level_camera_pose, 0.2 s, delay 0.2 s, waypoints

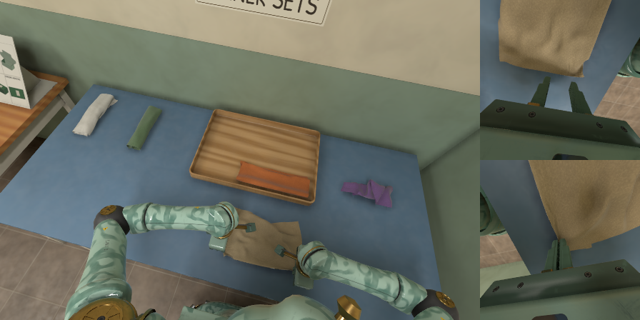R 230 851 110, 1 100 0, 23 -1 97, 2. L -15 821 204, 1 100 1, -23 1 -97, 38. Base. Camera 874, 4 85 53, 100 -5 0
R557713277501600500523499597002 L496705301501600501477501403038 B500500500

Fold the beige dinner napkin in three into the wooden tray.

R557713277501600500523499597004 L499705291501600500477500403038
